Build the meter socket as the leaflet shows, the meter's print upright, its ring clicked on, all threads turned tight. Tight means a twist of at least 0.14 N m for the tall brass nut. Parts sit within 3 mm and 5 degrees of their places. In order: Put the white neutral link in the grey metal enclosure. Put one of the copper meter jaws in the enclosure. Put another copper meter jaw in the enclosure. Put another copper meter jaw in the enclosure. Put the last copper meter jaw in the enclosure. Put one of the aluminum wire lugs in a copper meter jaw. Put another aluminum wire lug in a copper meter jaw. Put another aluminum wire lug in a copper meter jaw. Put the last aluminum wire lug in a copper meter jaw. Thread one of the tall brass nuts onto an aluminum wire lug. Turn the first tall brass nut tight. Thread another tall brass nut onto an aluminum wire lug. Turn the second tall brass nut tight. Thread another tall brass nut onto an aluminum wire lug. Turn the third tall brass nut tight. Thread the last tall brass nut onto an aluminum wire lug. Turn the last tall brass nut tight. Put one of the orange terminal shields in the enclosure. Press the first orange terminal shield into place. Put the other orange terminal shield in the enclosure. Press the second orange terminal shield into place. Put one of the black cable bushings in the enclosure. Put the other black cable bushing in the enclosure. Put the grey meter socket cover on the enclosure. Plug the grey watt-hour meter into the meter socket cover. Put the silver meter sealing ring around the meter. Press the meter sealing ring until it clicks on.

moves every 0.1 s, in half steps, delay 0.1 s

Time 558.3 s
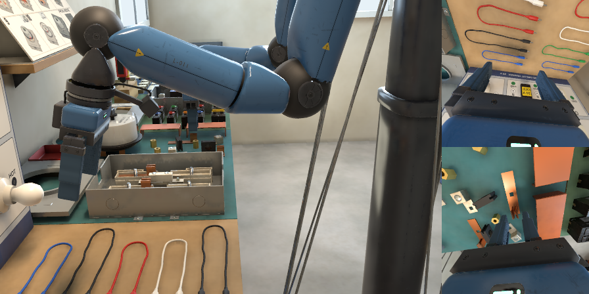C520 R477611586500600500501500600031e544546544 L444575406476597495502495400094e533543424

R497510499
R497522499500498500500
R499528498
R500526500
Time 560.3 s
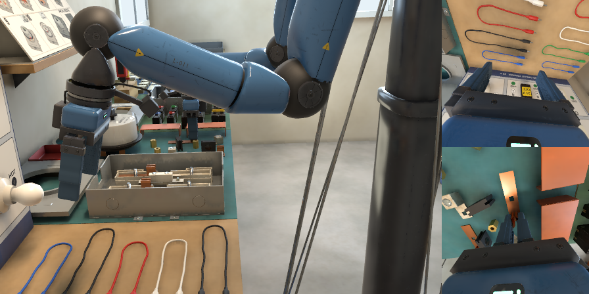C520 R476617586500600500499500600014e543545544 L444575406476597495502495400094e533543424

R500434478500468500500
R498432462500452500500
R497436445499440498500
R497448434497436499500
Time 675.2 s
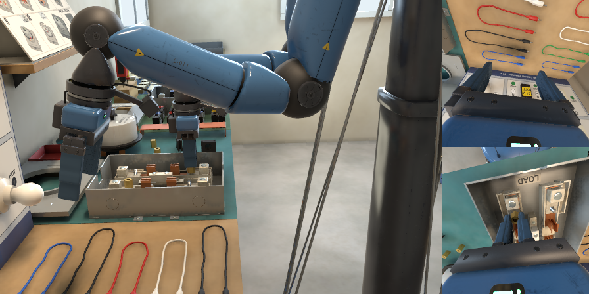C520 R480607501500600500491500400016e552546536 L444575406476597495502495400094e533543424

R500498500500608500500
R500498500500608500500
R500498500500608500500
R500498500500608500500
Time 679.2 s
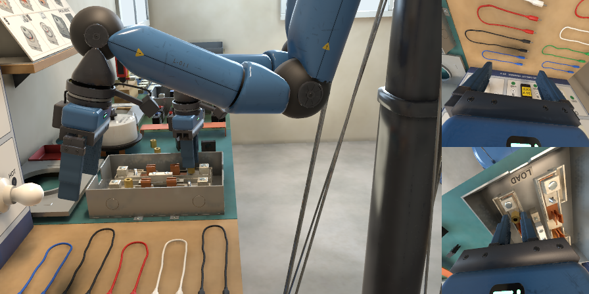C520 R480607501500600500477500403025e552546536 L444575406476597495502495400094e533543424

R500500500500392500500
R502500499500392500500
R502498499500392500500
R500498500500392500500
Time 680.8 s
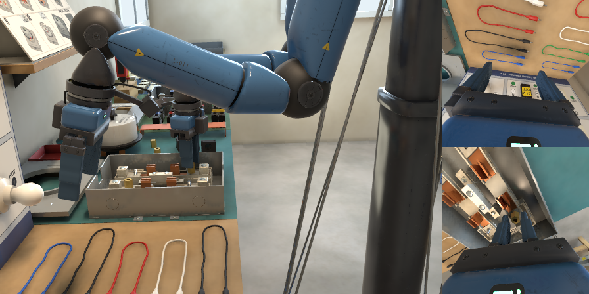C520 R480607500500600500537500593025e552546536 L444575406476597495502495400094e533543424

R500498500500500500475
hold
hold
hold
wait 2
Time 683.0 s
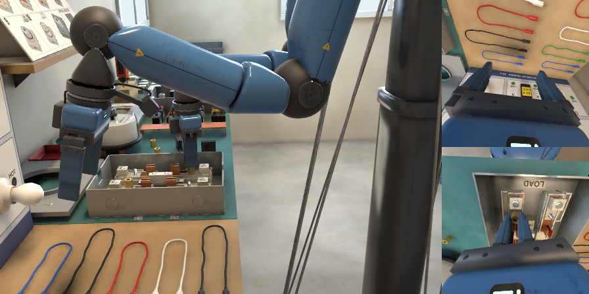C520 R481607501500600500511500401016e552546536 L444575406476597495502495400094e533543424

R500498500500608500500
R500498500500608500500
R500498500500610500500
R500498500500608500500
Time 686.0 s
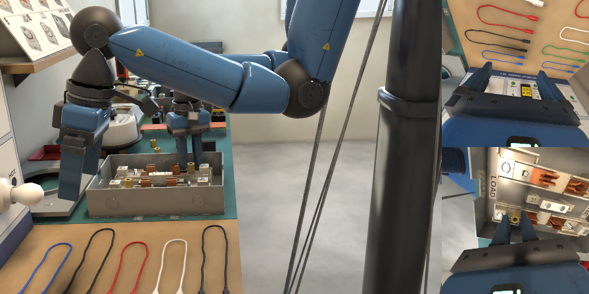C520 R480607500500600500413500452025e552546536 L444575406476597495502495400094e533543424

R500500500500392500500
R502500499500392500500
R503500501500392500500
R501498502500392500500
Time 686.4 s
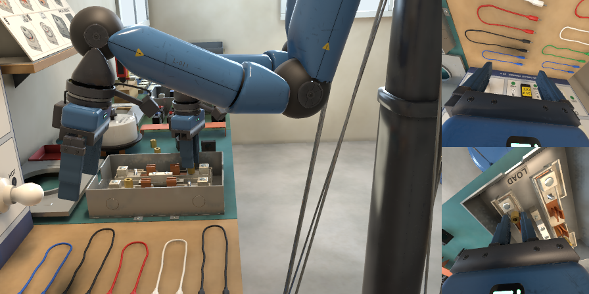C520 R480607500500600500477500403025e552546536 L444575406476597495502495400094e533543424

R500498500502392499500
R500500500502392499500
R500500500500392500500
R500500500500394500500
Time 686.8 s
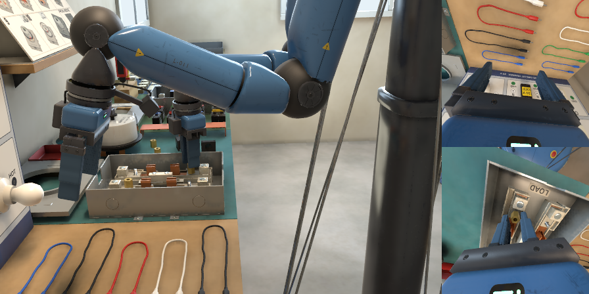C520 R480607501500600500556500417025e552546536 L444575406476597495502495400094e533543424

R500500500500394500500
R500500500500392500500
R500498500500392500500
R500498500500392500500
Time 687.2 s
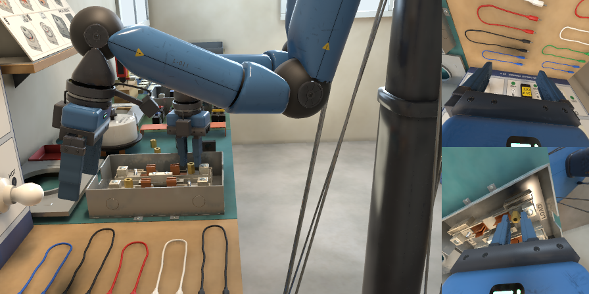C520 R480607501500600500599500485025e552546536 L444575406476597495502495400094e533543424

R500500500500392500500
R500500500500392500500
R500500500500392500500
R500500500500400500500
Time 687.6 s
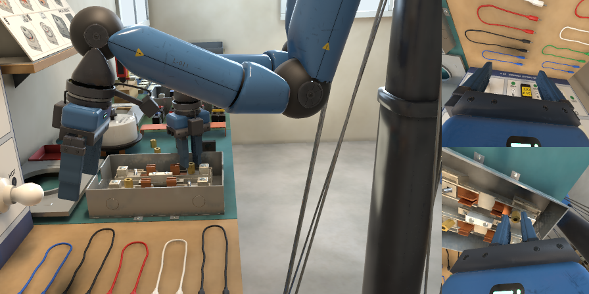C520 R480607501500600500578500563025e552546536 L444575406476597495502495400094e533543424

R500500500500416500500
R500498500500450500500
hold
R500500500500498500500
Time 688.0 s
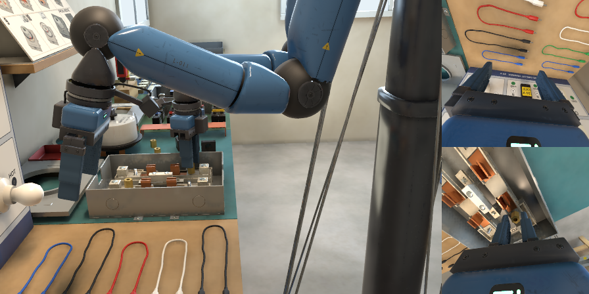C520 R480607501500600500538500593025e552546536 L444575406476597495502495400094e533543424

R502500499500500500475
hold
hold
hold
hold
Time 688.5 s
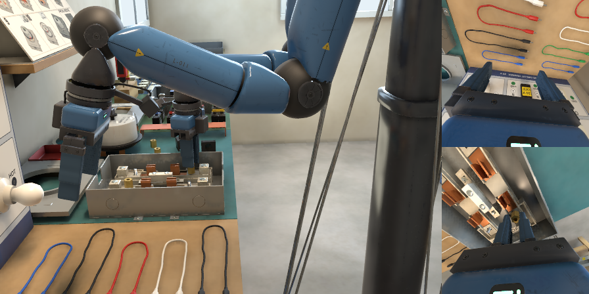C520 R480607500500600500537500593019e552546536 L444575406476597495502495400094e533543424

hold
R500500500500506500500
R500500500500536500500
R500500500500568500500
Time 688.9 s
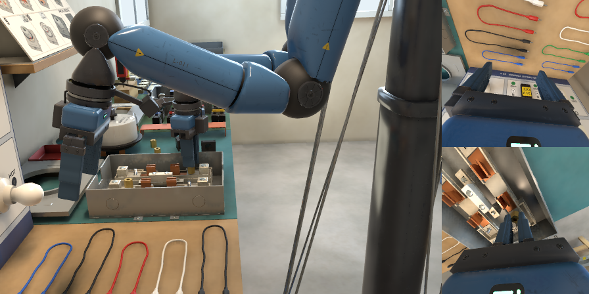C520 R480607501500600500539500592016e552546536 L444575406476597495502495400094e533543424

R500500500500590500500
R500500500500602500500
R500500500500608500500
R500500500500608500500
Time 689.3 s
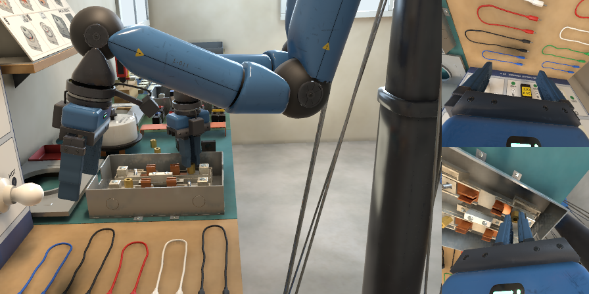C520 R480607500500600500586500551016e552546536 L444575406476597495502495400094e533543424

R500500500500608500500
R500500500500608500500
R500500500500608500500
R500498500500608500500
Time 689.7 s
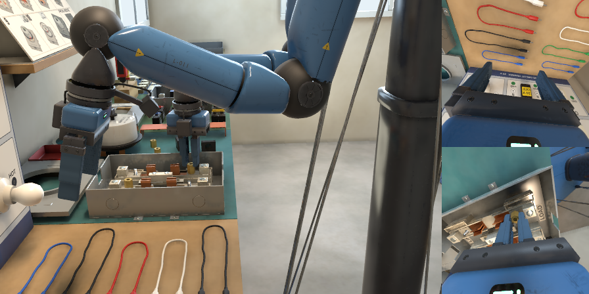C520 R480607500500600500596500470016e552546536 L444575406476597495502495400094e533543424

R500498500500608500500
R500498500500608500500
R500498500500608500500
R500498500500608500500
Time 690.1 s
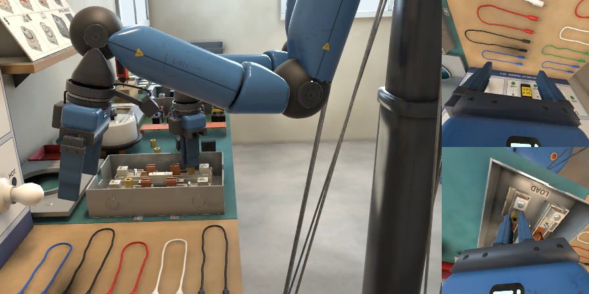C520 R480607500500600500543500409016e552546536 L444575406476597495502495400094e533543424

R500498500500608500500
R500498500500608500500
R500498500500608500500
R500498500500608500500
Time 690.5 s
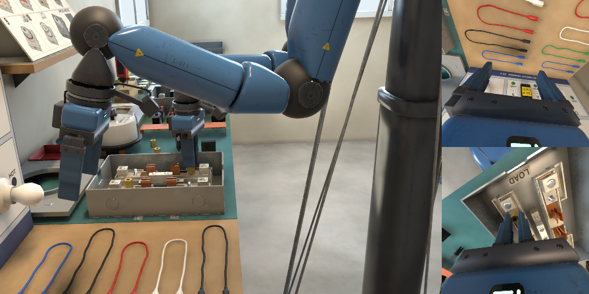C520 R480607501500600500462500408016e552546536 L444575406476597495502495400094e533543424

R500498500500608500500
R500498500500608500500
R500498500500608500500
R500498500500606500500
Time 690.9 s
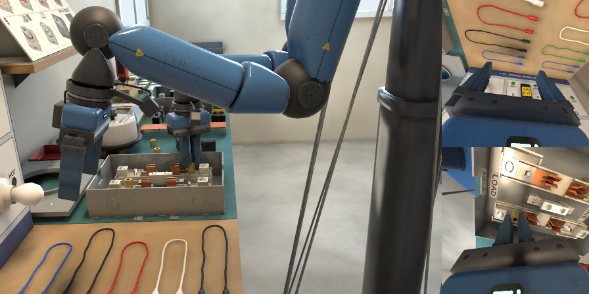C520 R480607501500600500406500466016e552546536 L444575406476597495502495400094e533543424

R500498500500598500500
R500498500500584500500
R500498500500552500500
hold
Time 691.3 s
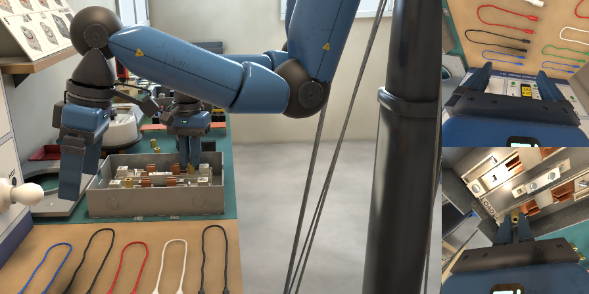C520 R480607501500600500407500536016e552546536 L444575406476597495502495400094e533543424

R500498500
hold
R500498500500506500510
R500498500500506500509
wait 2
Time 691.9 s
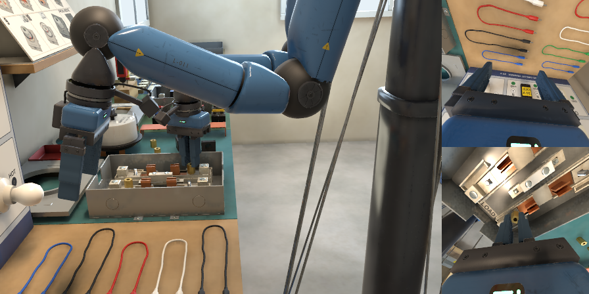C520 R480607500500600500409500542016e552546536 L444575406476597495502495400094e533543424

hold
hold
hold
R500500500500500500500
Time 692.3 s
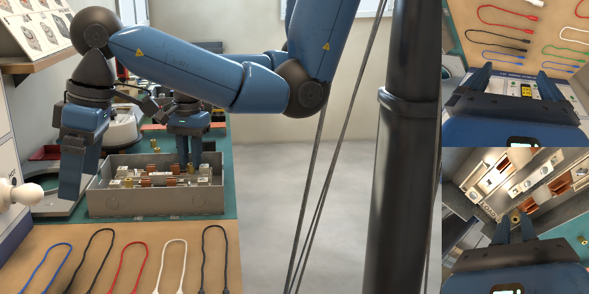C520 R480607500500600500410500544025e552546536 L444575406476597495502495400094e532543424

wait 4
R503500501
hold
hold
R500500500
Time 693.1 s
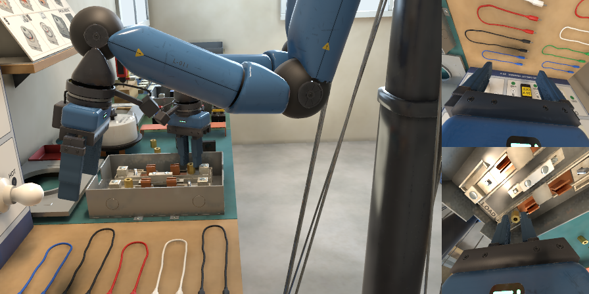C520 R480607501500600500410500544025e552546536 L444575406476597495502495400094e533543424

hold
R500498500
R500486500500496500500
R499472503500488500500
R494464513500474500500
R486462525500460500507
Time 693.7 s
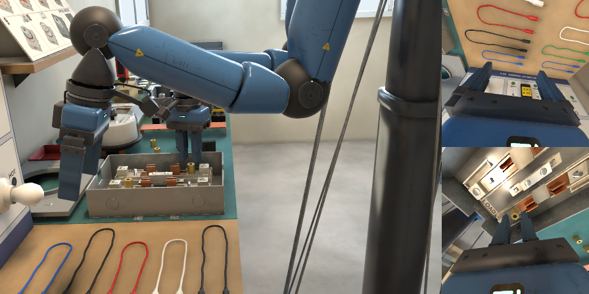C520 R480603501500600500407500538025e552546536 L444575406476597495502495400094e533543424

R478468541500448500500
R469480556500440500500
R462494567500436500500
R461504574502434499500
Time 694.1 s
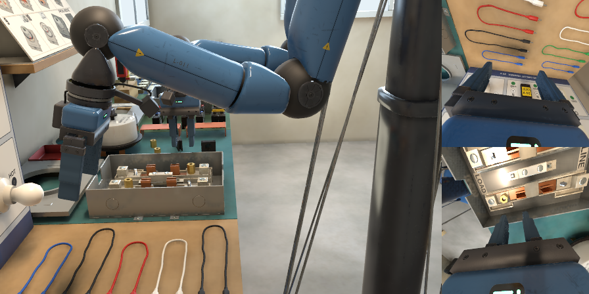C520 R476597509500600499400500503032e551546536 L444575406476597495502495400094e533543424

R460512577502434499500
R459518579500434500500
R458520582501432502500
R457524586501432502500
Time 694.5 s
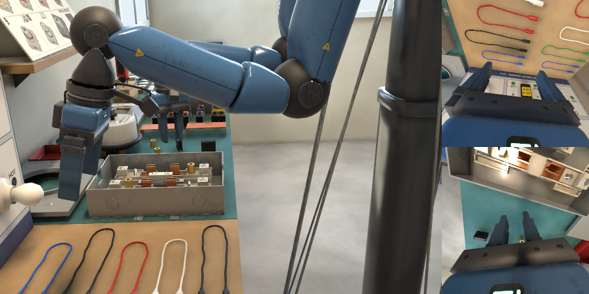C520 R465600529500600499414500449032e545546536 L444575406476597495502495400094e533543424

R457526586503434501500
R458526584502434499500
R461526578500434500500
R466522570501434502500
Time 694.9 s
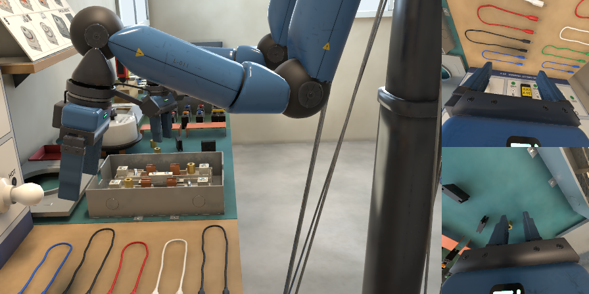C520 R457605546501600500445500417032e536544539 L444575406476597495502495400094e533543424

R475516551501436502500
R485512532502442499500
R494508517503452501500
R499504507501464502500
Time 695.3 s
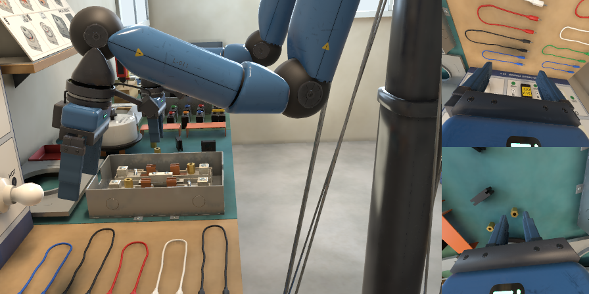C520 R451610558501600500494500400032e529542542 L444575406476597495502495400094e533543424

R499502503500482500500
R500504500
R500504500500500500500
hold
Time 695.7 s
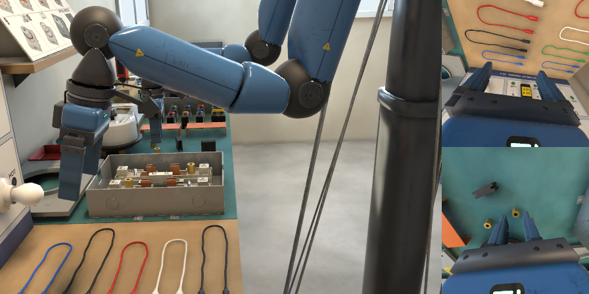C520 R451611559500600500506500400032e529542543 L444575406476597495502495400094e533543424

R500500500
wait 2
R499510498500494500500
R499522496500490500500
R499526498
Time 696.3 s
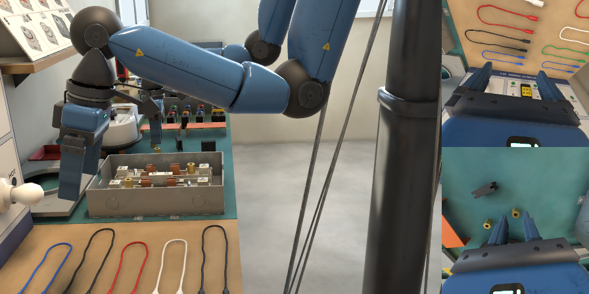C520 R451611559500600500507500400032e528542543 L444575406476597495502495400094e533543424

R500524500
R500520500
R500514500
R500508500
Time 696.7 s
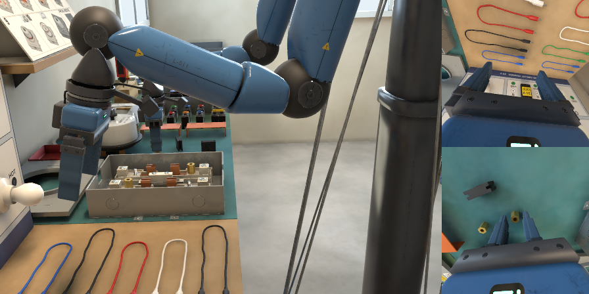C520 R451617558500600500510500401032e527542543 L444575406476597495502495400094e533543424

hold
hold
R500500500500500500468
hold
hold
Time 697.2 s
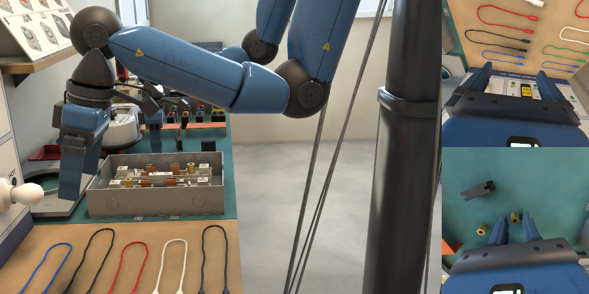C520 R451618558500600500510500401032e527542543 L444575406476597495502495400094e533543424

R502498499
hold
hold
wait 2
R500482500500494500500
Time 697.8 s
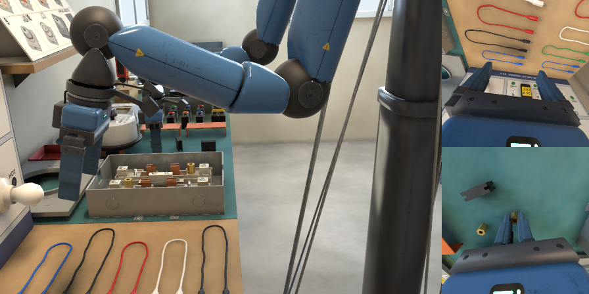C520 R451618558500600500510500401016e527542543 L444575406476597495502495400094e533543424

R500464496500486500500
R505448485500474500500
R512440471500462500500
R519440451500448500500
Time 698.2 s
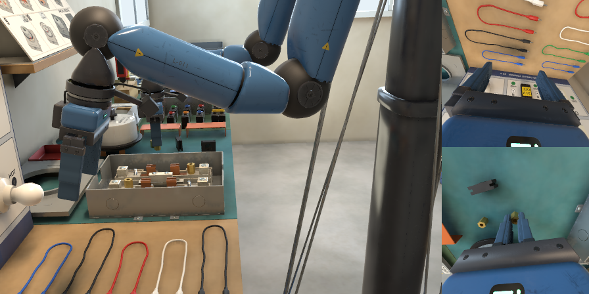C520 R451611557500600500521500402016e529543542 L444575406476597495502495400094e533543424

R525448434500438500500
R529460422500434500500
R532470414499432498500
R534480409499430498500
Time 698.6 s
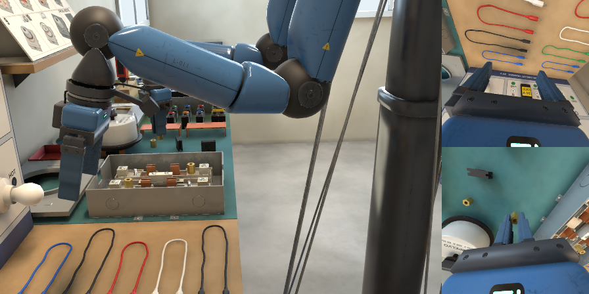C520 R456600543499600500562501421016e536544538 L444575406476597495502495400094e532543424

R535488406499430498500
R537494405498432501500
R538500403498434501500
R538502403499434498500
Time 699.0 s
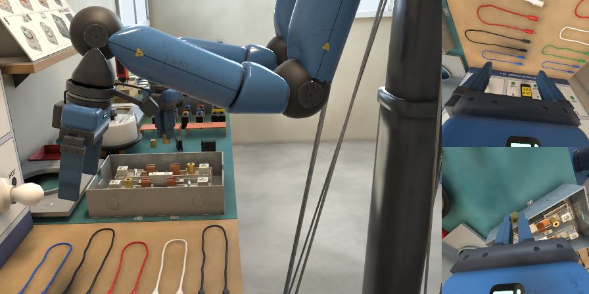C520 R463597525500600501591500458016e543546535 L444575406476597495502495400094e532543424

R538504403499434498500
R535506404498432501500
R534506409498432501500
R533508416499434498500
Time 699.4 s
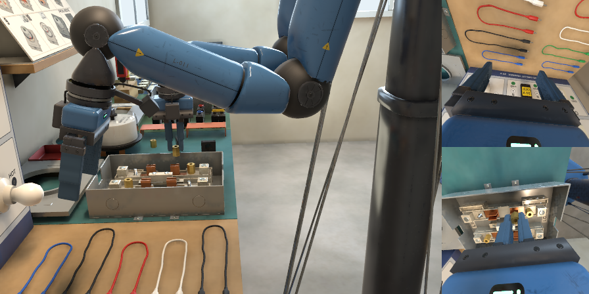C520 R472597501500600501599500515016e545546533 L444575406476597495502495400094e532543424

R529510423499434498500
R525510438497436499500
R518510454498442501500
R510510472500454500500
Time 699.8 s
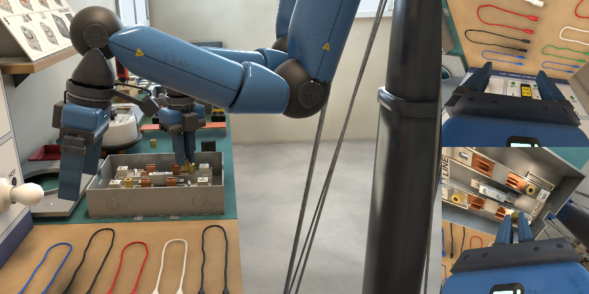C520 R478599486500600501582499557016e544545530 L444575406476597495502495400094e532543424

R506508487500468500500
R502508495498482501500
R500506500
R500504500
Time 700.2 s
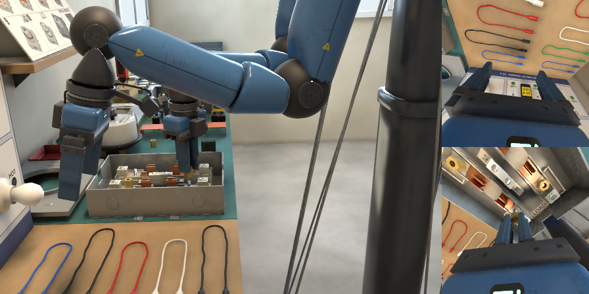C520 R480601480500600500561500580016e544545529 L444575406476597495502495400094e533543424

hold
R500500500
hold
hold
R500502500
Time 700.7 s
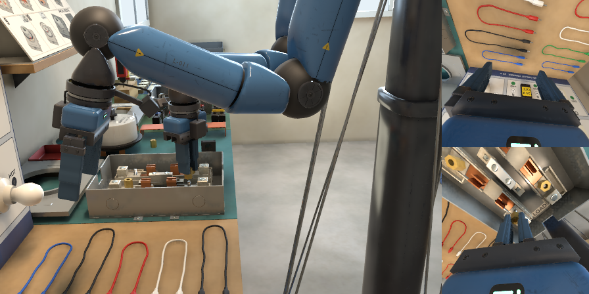C520 R480602480500600500560500580016e544545529 L444575406476597495502495400094e533543424

R500506500
R500508500
R500510500
R500514500
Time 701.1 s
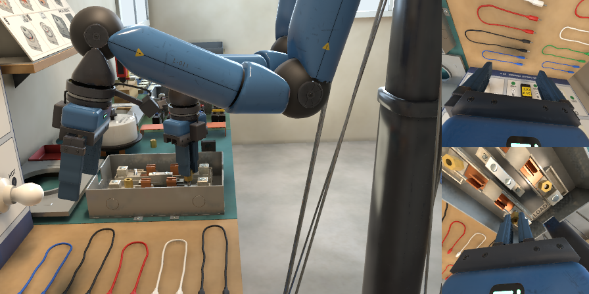C520 R480604480500600500560500580016e544545529 L444575406476597495502495400094e533543424

R500514500
R500512500
R500510500
hold
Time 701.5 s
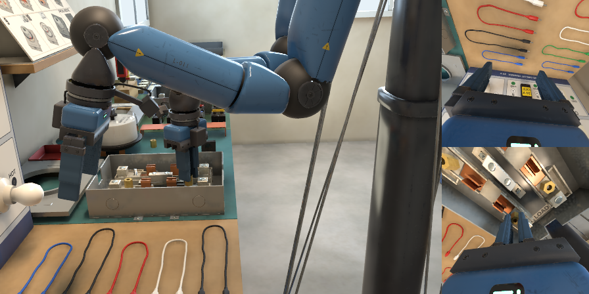C520 R480607480500600500560500580016e544545529 L444575406476597495502495400094e533543424

hold
hold
R500502500500530500500
R500502500500562500500
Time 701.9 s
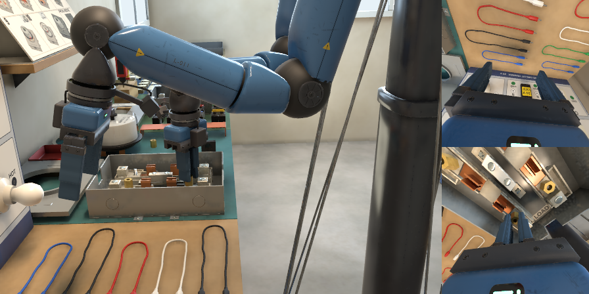C520 R480607480500600500562500578016e544545528 L444575406476597495502495400094e533543424

R500502500500584500500
R500502500500600500500
R500502500500608500500
R500502500500608500500
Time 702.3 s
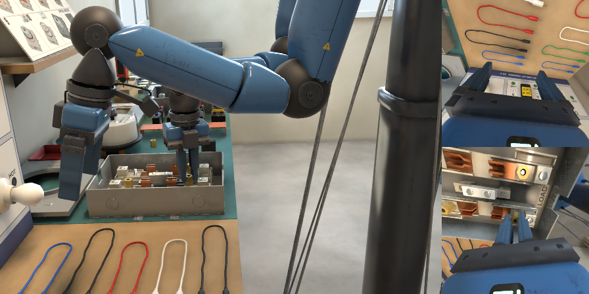C520 R480607480500600500597500522016e544545528 L444575406476597495502495400094e533543424

R501502502500608500500
R501502502500608500500
R501502502500608500500
R500502500500608500500
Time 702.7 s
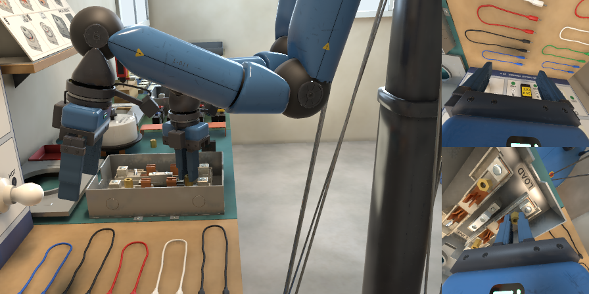C520 R480607480500600500588500452016e544545528 L444575406476597495502495400094e533543424

R500502500500608500500
R500502500498608501500
R500502500500608500500
R502502499500608500500
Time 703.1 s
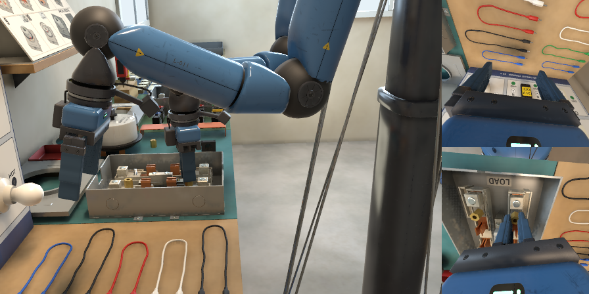C520 R480607480500600500525500403016e544545528 L444575406476597495502495400094e533543424

R502502499500606500500
R502502499500606500500
R502502499500608500500
R502502499500608500500
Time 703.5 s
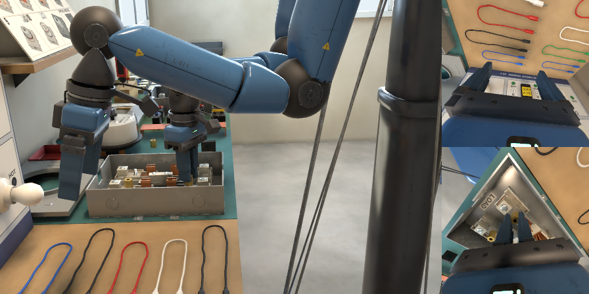C520 R480607480500600500438500422016e544545528 L444575406476597495502495400094e532543424

R502502499500608500500
R500502500500608500500
R500502500500606500500
R500502500500604500500
